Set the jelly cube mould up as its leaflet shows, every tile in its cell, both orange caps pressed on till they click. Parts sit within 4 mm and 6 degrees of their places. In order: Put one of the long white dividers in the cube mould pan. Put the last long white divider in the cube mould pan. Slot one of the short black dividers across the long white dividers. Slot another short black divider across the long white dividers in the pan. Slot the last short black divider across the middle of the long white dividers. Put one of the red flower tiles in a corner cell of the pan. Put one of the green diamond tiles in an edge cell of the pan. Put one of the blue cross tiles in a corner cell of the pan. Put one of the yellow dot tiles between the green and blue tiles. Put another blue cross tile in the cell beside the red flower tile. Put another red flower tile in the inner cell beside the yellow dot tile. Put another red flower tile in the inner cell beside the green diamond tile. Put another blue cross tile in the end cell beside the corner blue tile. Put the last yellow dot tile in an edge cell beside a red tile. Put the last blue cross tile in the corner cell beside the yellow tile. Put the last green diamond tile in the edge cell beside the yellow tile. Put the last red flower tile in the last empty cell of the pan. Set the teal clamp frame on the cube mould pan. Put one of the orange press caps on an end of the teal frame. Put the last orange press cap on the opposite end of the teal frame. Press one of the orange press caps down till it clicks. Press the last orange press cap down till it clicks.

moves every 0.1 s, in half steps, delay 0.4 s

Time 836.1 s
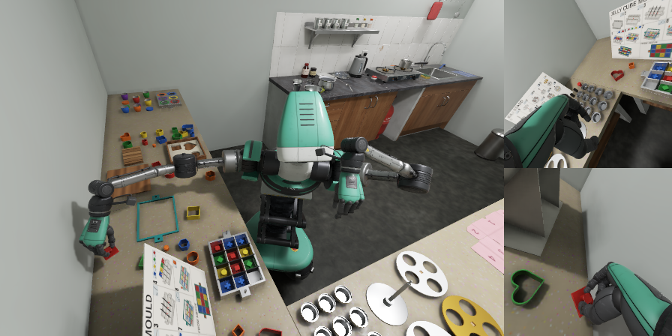C539 R384685359500600500493500400008t515529624i515561625m506544567r490542559l479540554e434659444 L576642376500600500511500599017t515475624i516431625m506457574r490460566l478461559e657630407

B499500440
B500500433
B500500428
B500500426
B500500426
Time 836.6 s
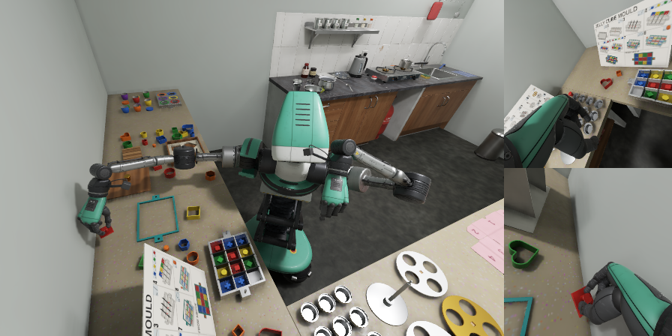C539 R368686384500600501479501402008t515529624i515561625m506544567r490542559l479540554e430659459 L561642374500600500525500597017t515475624i516431625m506457574r490460566l478461559e647630396

B500500428
B500500433
B500500441
B500500451
B500500462
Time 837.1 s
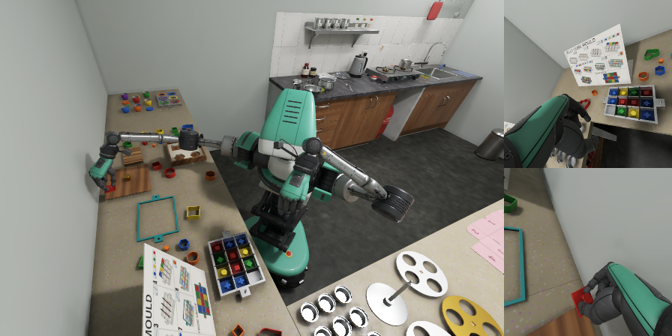C539 R347686440500600500453500412008t515529624i515561625m506544567r490542559l479540554e427659496 L530642378500600500551500586017t515475624i516431625m506457574r490460566l478461559e619630376

B500500474
B500500487
hold
hold
R500498500
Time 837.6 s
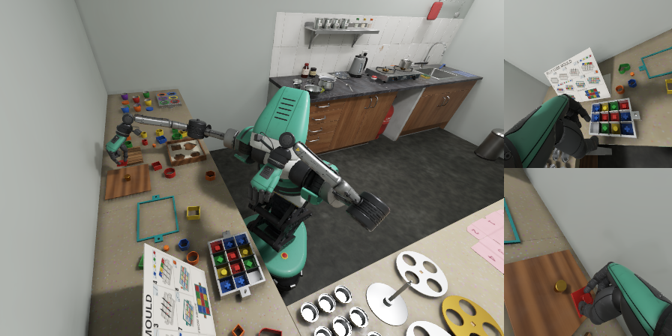C539 R342686482500600500437500422008t515529624i515561625m506544567r490542559l479540554e432659524 L510642386500600500566500575017t515475624i516431625m506457574r490460566l478461559e595630367

hold
hold
hold
R513500491 L499500488
R528500479 L495500469
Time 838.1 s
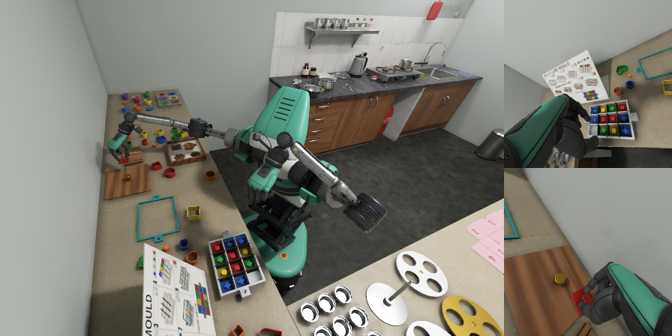C539 R342686485500600500436500423008t515529624i515561625m506544567r490542559l479540554e433659526 L509642387500600500567500574017t515475624i516431625m506457574r490460566l478461559e592630366

R548502463500498500500 L492498445
R568502447500496500500 L488498422
R579502436500496500500t501506499 L486500408
R584502433500496498500t501507498i501495498m500500499 L484502404
R586504433498496498500t501508498i501493498m500500498r500501499l500501499 L485500402e503514494
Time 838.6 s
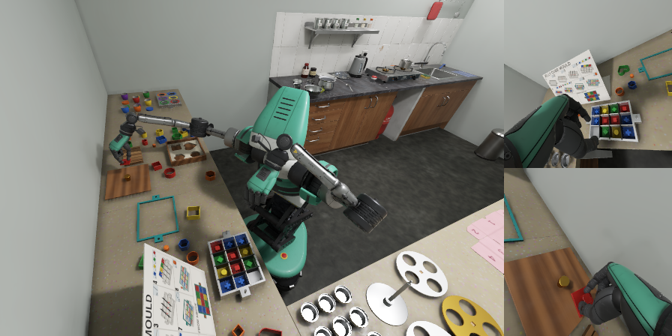C539 R346686482500600500436500423008t515529624i515561625m506544567r490542559l479540554e434660530 L508642382500600500567500574017t515475624i516431625m506457574r490460566l478461559e592631366

R586504435t501509498i501492498m500500497r499501498l500501498 L485500402e498510496
R584504435500496498500t501509498i501491498 L485498402e492510495
R584502433500496498500t501510497i501489497m500501498r500501498 L485498400e486506496
R584504433498496498500l500500499 L483500400e480502498
R584504435498496498500t501511497i502488496m500501499 L483498402
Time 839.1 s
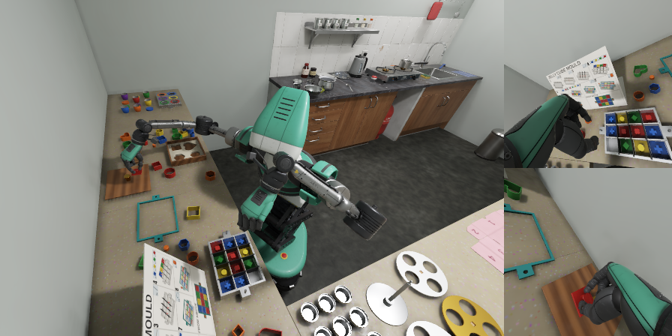C539 R368687464500600500439500421007t515530624i516561625m506544566r490542559l478541553e438663540 L504642357501600501567499574017t515475624i516431625m506457574r490460566l478461559e593636363

R584502435500496500500r500500499 L484498408498500502500
R584502433500496500500e488496479 L485498416
R581502437t499493503i499506503m500498511r500497510l501498508e487492474 L489498438
R551500461t499497503i499504503 L495498471
R515500488500498500500t499499502i499502502
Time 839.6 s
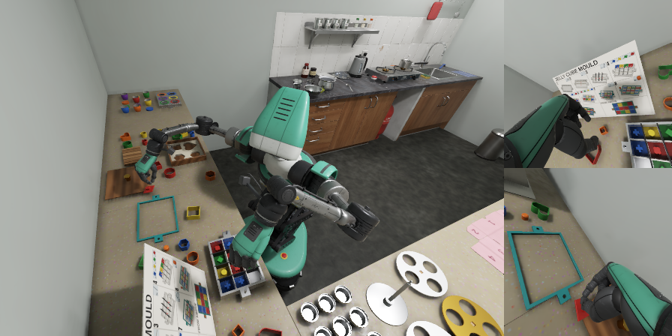C539 R391688446500600500442500419000t516539621i517551623m507545563r490543557l478541551e439663540 L499642329501600501567499574017t515475624i516431625m506457574r490460566l478461559e588637363

Rt499504501i500496501
R500500502t500506500i501495500l500500501
Rt500505500
hold
R494498501502498500500t501500500i499501500
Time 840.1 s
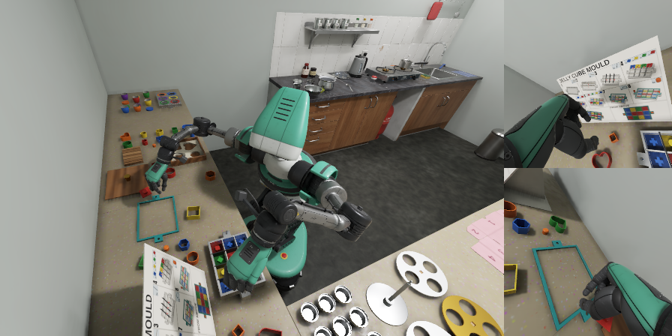C539 R405688435500600500444500417000t515536624i516555626m507543574r490540566l479539559e436662535 L498642318500600500567500574017t515475624i516431625m506457574r490460566l478461559e582637363

R487500507504492500500t500492500i499509501
R477500512510484501500t500485500i498515501
R462502516514478502500t500485499i499519500
R454504517518472500500i499511499
R449504521520470500500
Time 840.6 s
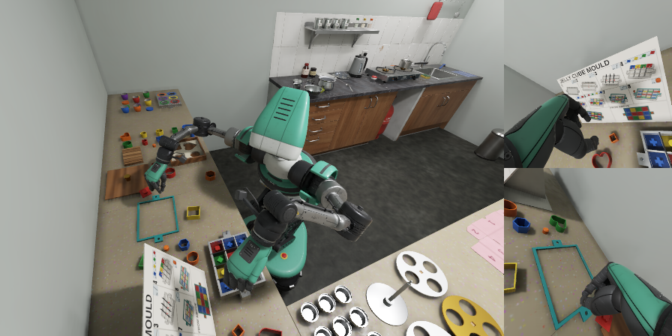C539 R404688435500600501445501416000t515539625i516553626m507543574r490540566l479539560e436662535 L498642319500600500567500574017t515475624i516431625m506457574r490460566l478461559e582637363

R449504521520470502500t500498500
R449504521518470502500
R451510521518470502500
R458522519516474502500
R468528515512480501500
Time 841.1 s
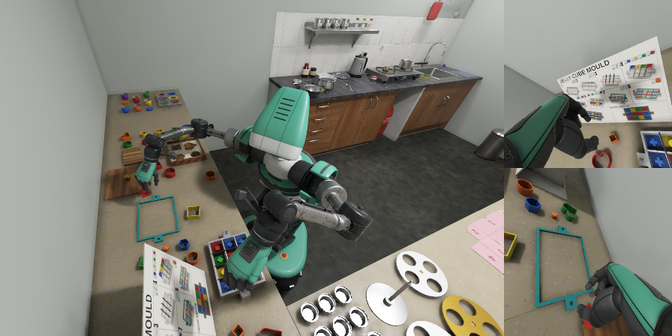C539 R392689440497599516466514407018t515524624i515570626m507543574r490540566l479539560e434662530 L498642319500600500567500574017t515475624i516431625m506457574r490460566l478461559e582637363

R481524508508488501500
R494516503
hold
R500500502500500502500
hold
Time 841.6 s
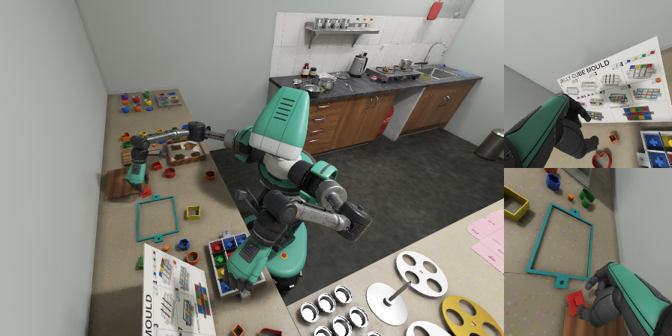C539 R381694445491595528488527405019t515523624i515570626m507543574r490540566l479539560e431662522 L498642319500600500567500574017t515475624i516431625m506457574r490460566l478461559e582637363

hold
R498504500502500502500
R496512502504498504500
R495522506502498504500
R495532511
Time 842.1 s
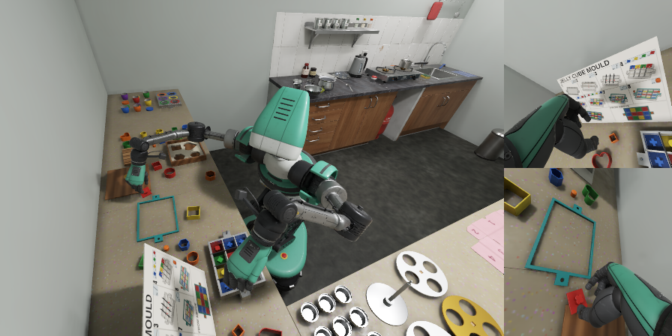C539 R380696446490595529488528405019t515523624i515570626m507543574r490540566l479539560e431663521 L498642319500600500567500574017t515475624i516431625m506457574r490460566l478461559e582637363

R497532512
R497524510
R497514506
hold
hold
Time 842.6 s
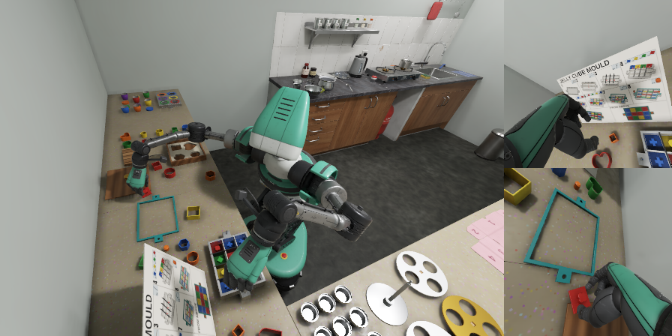C539 R379702447488594531489529405019t515523624i515570626m507543574r490540566l479539560e432664523 L498642319500600500567500574017t515475624i516431625m506457574r490460566l478461559e582637363

Rt500504500i500495500
Rt500505500i500494500
Ri500494500
Rt500504500i501494500
Rt500504500i501494500
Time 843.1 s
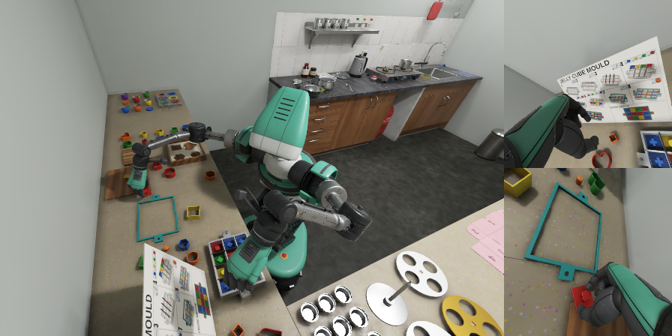C539 R379704448488594531488529405019t515523624i515570626m507543574r490540566l479539560e432665524 L498642319500600500567500574017t515475624i516431625m506457574r490460566l478461559e582637363

Ri501493500
Ri500495498r500500499
Rt500507498i501492497m500500498r500500498l500500498
Rt501512496i502488495m500500497r500500497l501500497
Ri502489496r500500497
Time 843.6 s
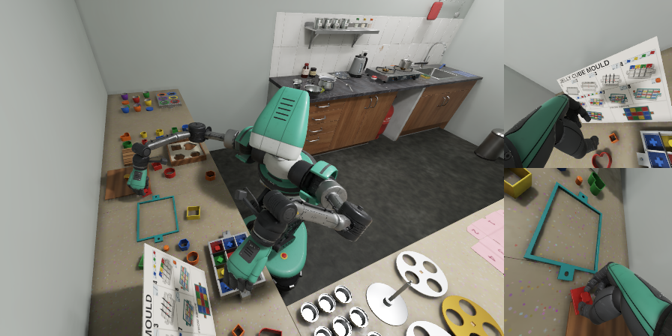C539 R379704448488594531488529405010t515528624i516563626m507543574r490540566l479539560e432665524 L498642319500600500567500574017t515475624i516431625m506457574r490460566l478461559e582637363

R502494500t501513497i502488497m500500497r500500497l501501497e500490500
R502478500m500500497r500500497
R502462500t501512497m500500497r500500497l500500498
R504450496m500500497r500500497l500500498
R515448488
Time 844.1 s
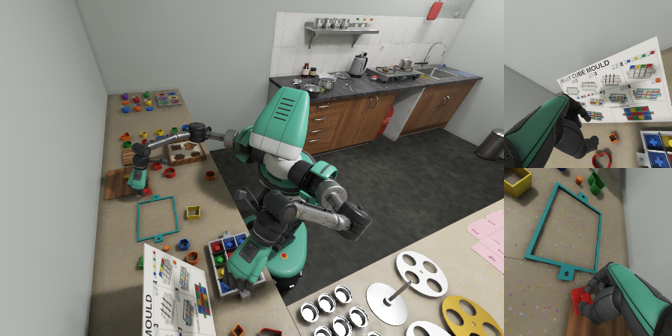C539 R379704448488594531488529405008t515529624i516561625m507543571r490540563l479539557e432665524 L498642319500600500567500574017t515475624i516431625m506457574r490460566l478461559e582637363

R537466472498502500500i501488496m500500497r500501497l500501498
R559488458496504500500
R574498448496506500500m500500497l500501498
R583500441494506497500r499501498
R585500437492506497500e497494488
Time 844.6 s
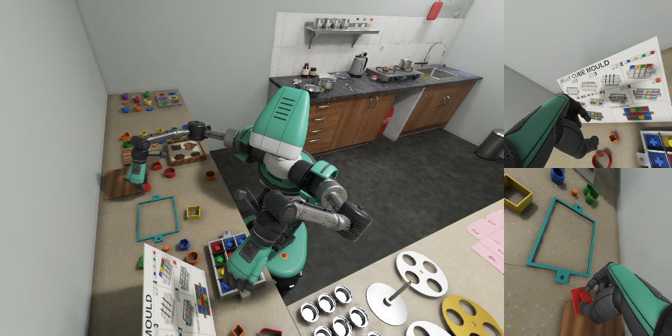C539 R381693446488595530488529405008t515529624i516561626m507544567r490540559l479540554e432662522 L498642319500600500567500574017t515475624i516431625m506457574r490460566l478461559e582637363

R586500435492506497500m500501498r499501499l500501499
R587498437494506497500
R587498437494506499500
R585498437492508499500r500502499
R585500437492508497500e495496453
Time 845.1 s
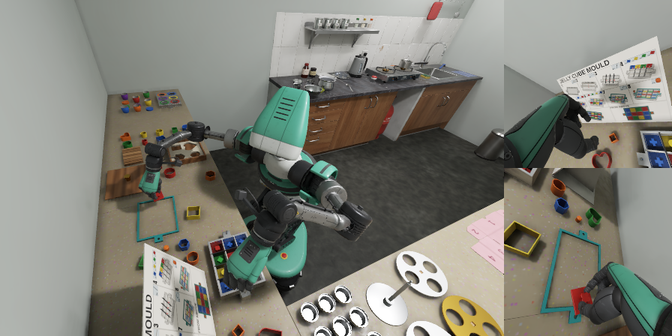C539 R403693431490596526484524404008t515529624i515561626m507544564r490541556l478541551e431661520 L498642319500600500567500574017t515475624i516431625m506457574r490460566l478461559e582637363

R585500437494506497500e498490449
R585498439494506497500e500490444
R587498439492506499500e503492440
R587502439492506499500e505494434
R585498437492506499500
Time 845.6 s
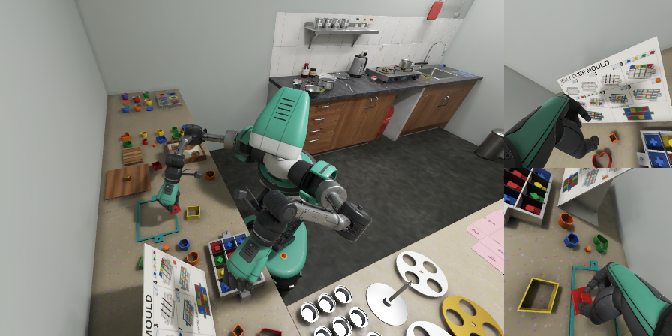C539 R427693413494598520478518404009t515529624i515561626m507545563r490543556l478542551e430661510 L498642319500600500567500574017t515475624i516431625m506457574r490460566l478461559e582637362

R585498437492506497500
R585498437494506497500
R585498437494506499500e525488420
R585498437492506499500e528488425
R587500437492506497500e534492425
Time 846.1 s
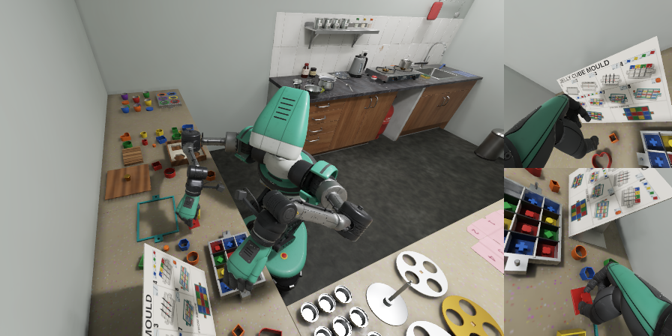C539 R450693395496599515473513405009t515529624i515561626m507545563r490543555l478542551e431658493 L498642319500600500567500574017t515475624i516431625m506457574r490460566l478461559e582637363

R587498437492506497500e541492424
R587498437492506499500e546492427
R585500437492506499500e552496427
R585498437492506499500e558496432
R587500439492506499500e566496433
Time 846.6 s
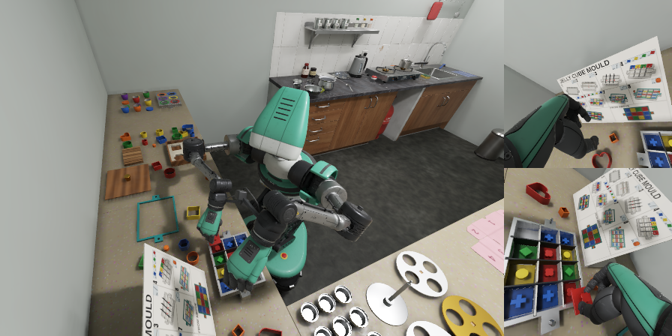C539 R474693377499600509467508406009t515529624i515561626m507545563r490543555l478542551e438656471 L498642319500600500567500574017t515475624i516431625m506457574r490460566l478461559e582637363

R585502439492506499500e569496439
R583508441492506497500e572484446
R572512448494506497500e569482455
R551512461494504499500e552494469
R531508477e532502481
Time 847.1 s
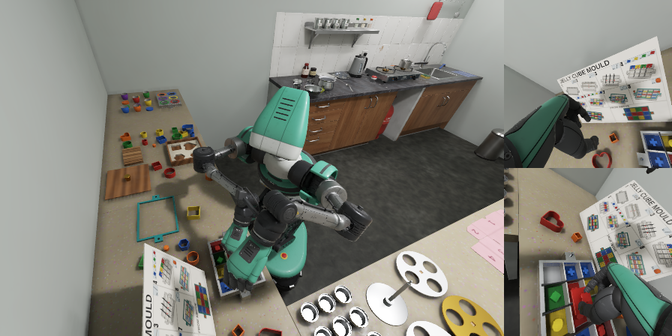C539 R498693360500600503462503408009t515529624i515561626m507545563r490543555l478542551e454655451 L498642319500600500567500574017t515475624i516431625m506457574r490460566l478461559e582637363

R513504491
hold
hold
hold
R500500500
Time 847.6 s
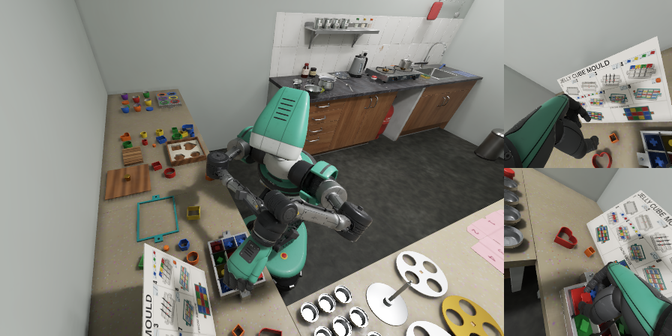C539 R513696349501600499459500409009t515529624i515561626m507545563r490543555l478542551e470652440 L498642319500600500567500574017t515475624i516431625m506457574r490460566l478461559e582637363

R498504500498496500500
R496508500496492502500
R498510500498492502500
R500510500
R500510500
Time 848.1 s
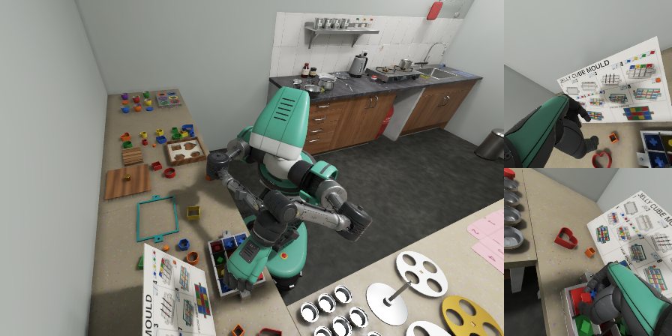C539 R513696349501600499459499409009t515529624i515561626m507545563r490543555l478542551e470653440 L498642319500600500567500574017t515475624i516431625m506457574r490460566l478461559e582637363

R500510500
R500510500
R500510500
R500510502
R500510502
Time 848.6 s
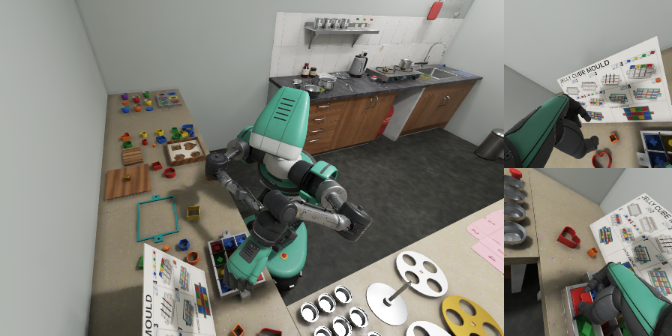C539 R513699348501600497463498407009t515529624i515561626m507545563r490543555l478542551e468654441 L498642319500600500567500574017t515475624i516431625m506457574r490460566l478461559e582637363

R500510500
hold
R502502500
hold
hold
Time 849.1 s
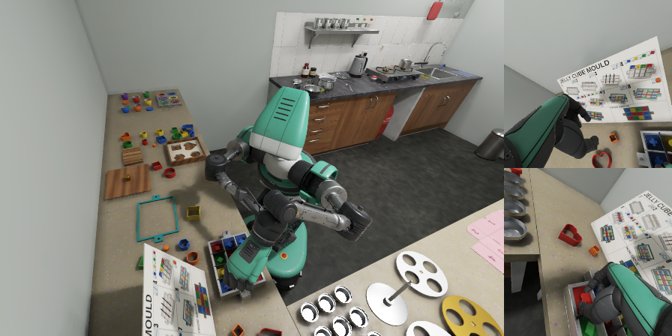C539 R512702348501600497463498407009t515529624i515561626m507545563r490543555l478542551e468656441 L498642319500600500567500574017t515475624i516431625m506457574r490460566l478461559e582637363

Rt501510498i502490497
Rt501504499i501496499
Rt500499500i500501500
Rt500499500
Rt500498500i500502500
Rt500498500i500502500
Rt500496500i499505500m500500501
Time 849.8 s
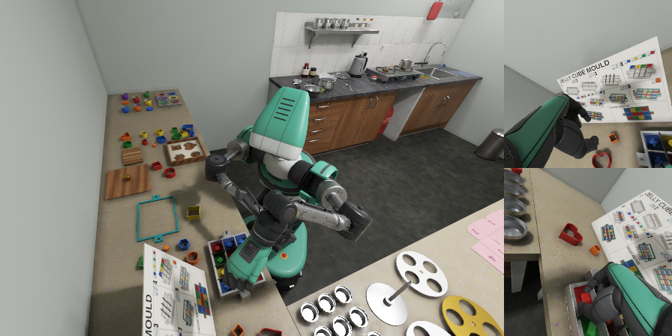C539 R513703348501600497463498407009t515529624i516561626m507545563r490543555l478542551e468656441 L498642319500600500567500574017t515475624i516431625m506457574r490460566l478461559e582637363

Rt500496500i499508499m500500502r500499502l500499501
Ri499508499m500499507r500498506l501498505
Rt500497500i500508500m500499505r500498505l500498504
Rt500495500i500509500m499499507r500498507l501498506
R500496500t500493500i500511501m499500505
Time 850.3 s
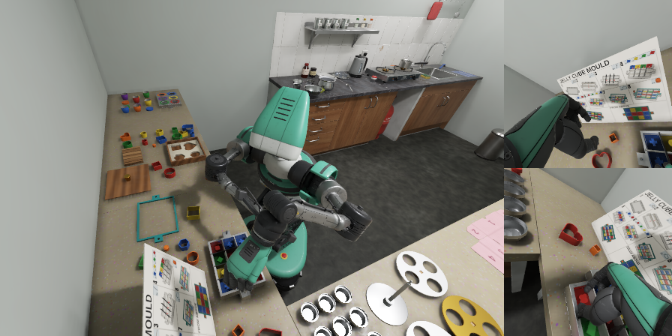C539 R513703348501600497463498407013t515526624i515563626m507545563r490543555l478542551e468656441 L498642319500600500567500574017t515475624i516431625m506457574r490460566l478461559e582637363

R500490498t500492500i500512501m499500505r500499505l501499504
R502480498t499491500m500500502r500500502
R502470498t498491501i499511502m500500502
R502466502t498497501i500505501
R500468502t499506500i501492500m500501500l500501499e502478504
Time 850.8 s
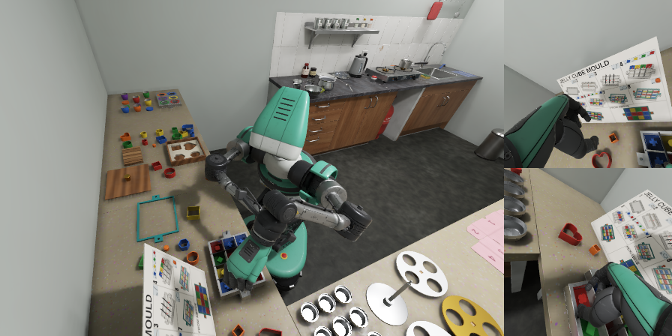C539 R512702349501600497463498407016t516524624i515568624m506543571r490540563l479539557e468656441 L498642319500600500567500574017t515475624i516431625m506457574r490460566l478461559e582637363

R500478502t499512498i501486498m500500497r500500497l500500498e502484502
Rt501513498i501486498l501500497
Rt500497500i499501500m500500501r500500501l500500501
Rr500500502
Rl500500502
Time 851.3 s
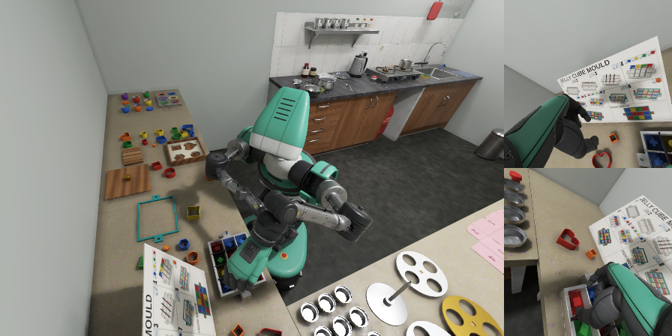C539 R513696348501600497463498407024t515520624i515576626m506543574r490540566l479539559e469653441 L498642318500600500567500574017t515475624i516431625m506457574r490460566l478461559e582637362

Rr500500501 Lt500503500i499496501
Lt500512502i499486502
Lt500524501i499475501
Lt500529500i500473499
Lt500526497i501477497
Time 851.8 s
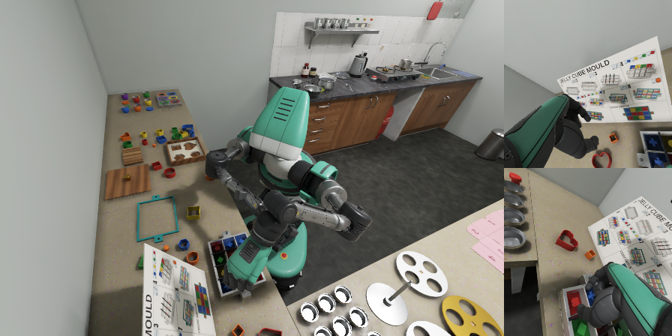C539 R513695348501600497463498407019t515523624i515571625m506543574r490540565l478539559e469652441 L498642319500600500567500574017t515475624i516431625m506457574r490460566l478461559e582637362

hold
R500498500
hold
hold
hold
